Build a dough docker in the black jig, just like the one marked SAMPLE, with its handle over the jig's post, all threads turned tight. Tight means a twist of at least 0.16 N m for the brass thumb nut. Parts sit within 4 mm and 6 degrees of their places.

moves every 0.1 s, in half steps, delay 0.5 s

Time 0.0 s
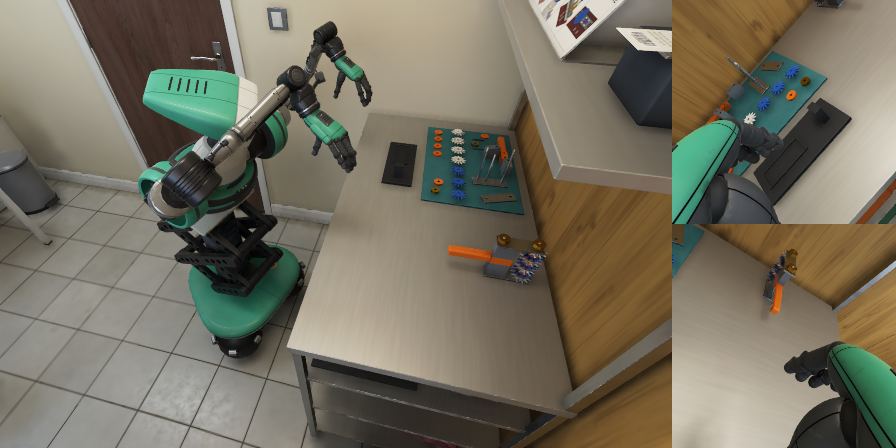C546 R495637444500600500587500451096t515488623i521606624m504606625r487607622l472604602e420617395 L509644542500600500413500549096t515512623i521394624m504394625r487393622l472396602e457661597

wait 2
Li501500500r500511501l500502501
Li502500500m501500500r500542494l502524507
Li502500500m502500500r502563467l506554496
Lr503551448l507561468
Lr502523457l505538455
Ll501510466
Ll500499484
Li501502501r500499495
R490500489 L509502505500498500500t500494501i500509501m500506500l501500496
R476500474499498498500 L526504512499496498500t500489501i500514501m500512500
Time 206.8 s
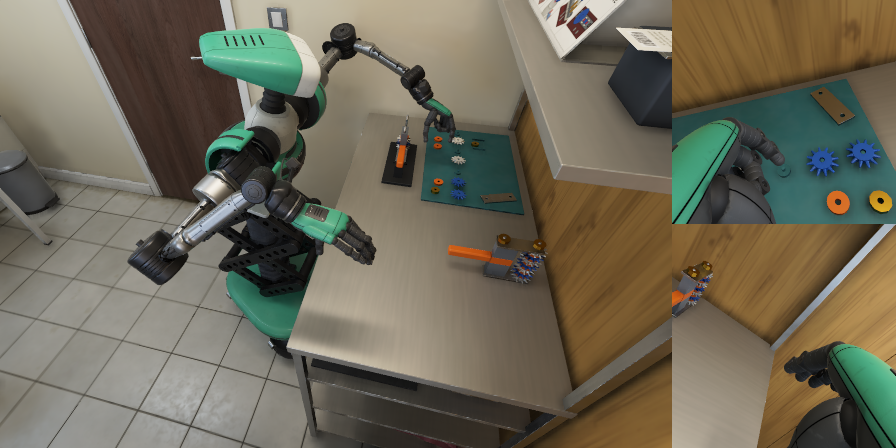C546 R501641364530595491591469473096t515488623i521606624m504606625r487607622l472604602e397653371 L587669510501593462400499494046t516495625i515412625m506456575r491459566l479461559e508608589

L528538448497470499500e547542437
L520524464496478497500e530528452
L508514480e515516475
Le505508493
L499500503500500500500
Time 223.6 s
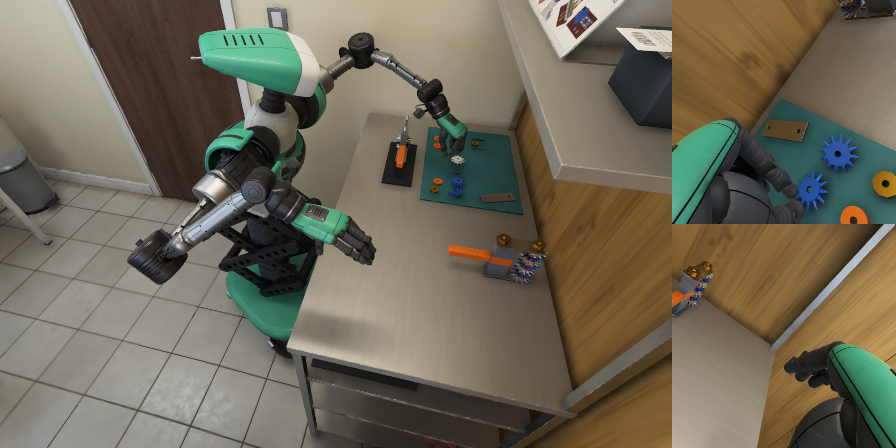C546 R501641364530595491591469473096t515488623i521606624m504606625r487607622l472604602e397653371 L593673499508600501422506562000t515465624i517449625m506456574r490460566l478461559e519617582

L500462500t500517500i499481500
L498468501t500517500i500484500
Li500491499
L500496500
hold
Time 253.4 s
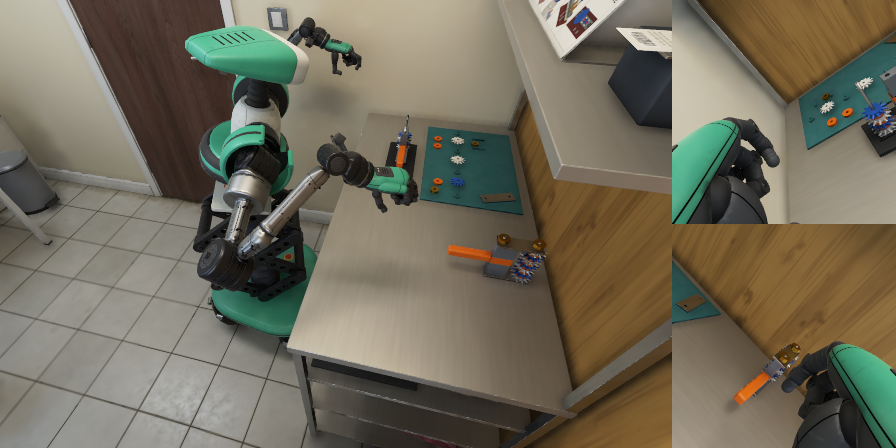C546 R531641396531595503595469507039t515510625i516584626m507544574r490540566l479539559e428653365 L516642590531595494407531517034t515487610i516419611m506457574r490460566l479461560e423660616

B511503449
B508502461
B505502475
B502501489
hold
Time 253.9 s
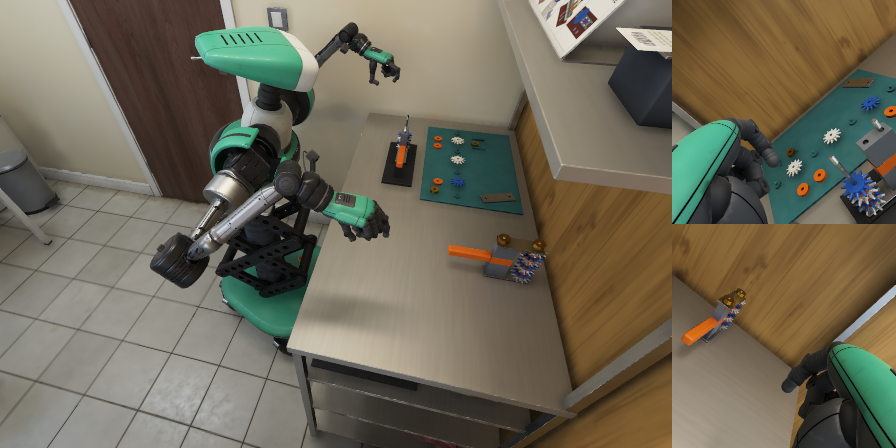C546 R511642372530595494593469482039t515510625i516584626m507544574r490540566l479539559e403653370 L548642563528595486415531542034t515487610i516419611m506457574r490460566l479461560e463660613

hold
hold
hold
L512512506499496503500t500497498i500502497
L525526515497490508500t500499500i500501500
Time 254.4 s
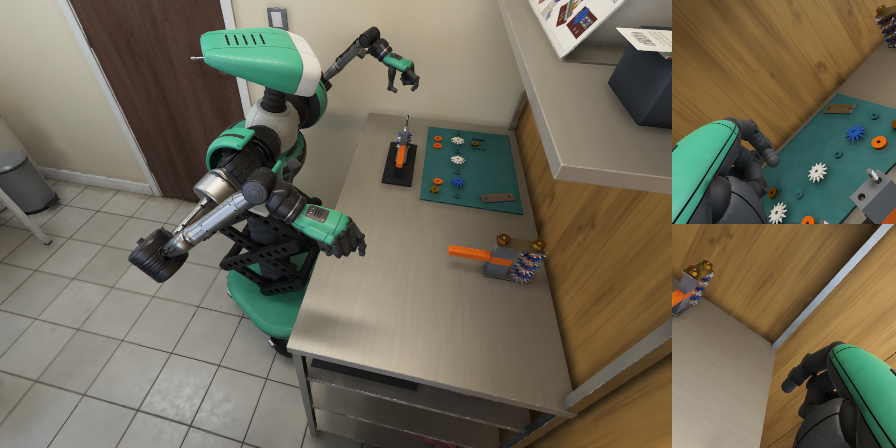C546 R501642365530595491591469472039t515510625i516584626m507544574r490540566l479539559e396653372 L557642551526595484419531550034t515487610i516419611m506457574r490460566l479461560e475660610

L543546524495484513500t500496500i500504500m500500498r500500498l500500499
L556558528494478516500t501497498i501504498m500499500r499500500l501500500
L563568534493476519500t500498499i500502499m500500499r499500500
L567572537493476519500t500497499i500502499m500500498r500500498l500499498
L568574536491476518500t500501500i500500499m500500501r501500500l500499500
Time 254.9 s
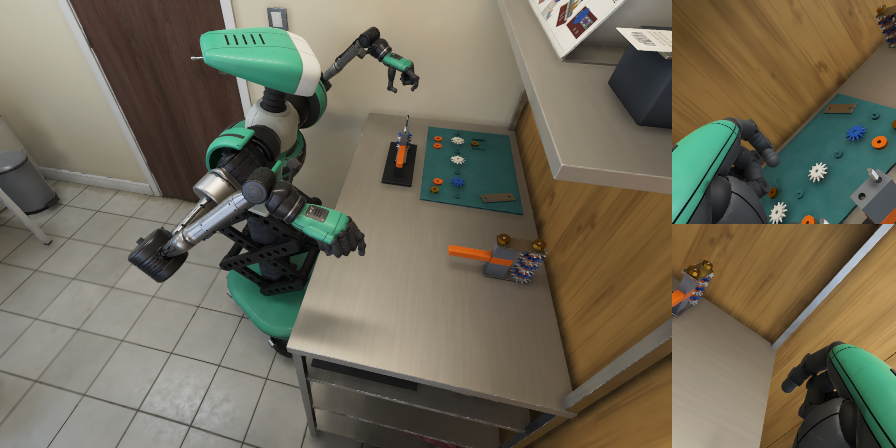C546 R501642365530595491591469472039t515510625i516584626m507544574r490540566l479539559e396653372 L559643552526595484418530548032t515486609i516420610m506457574r490460566l479461560e475660610

L568572536491474518500t500500499i501503498m500500501
L567572538490474516500i500500499m500500502r500500502l500500501
L567572538490476516500l500501501
L567574537487476515500t501499499
L568574536487478515500i500499500
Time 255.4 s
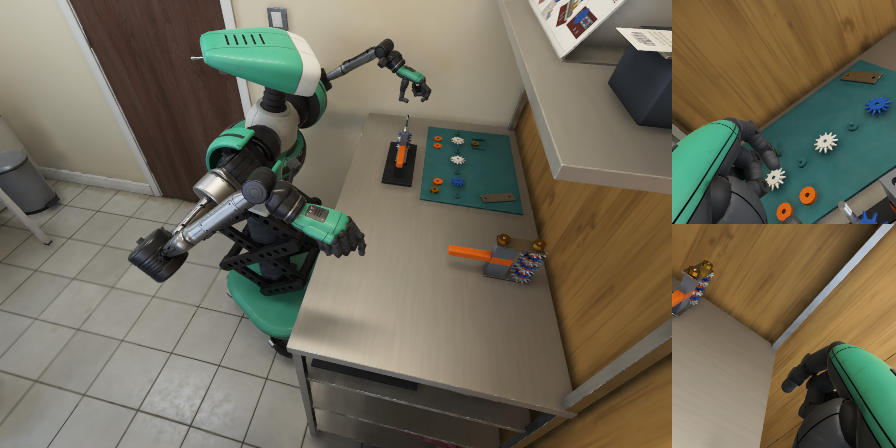C546 R501642365530595491591469472039t515510625i516584626m507544574r490540566l479539559e396653372 L573660560514597482406519530027t516482608i516424609m506456572r490460565l479461558e477656611

L566572535488480512500
L560568533491484509500
L549554527
L534538519
L518518509499498498500
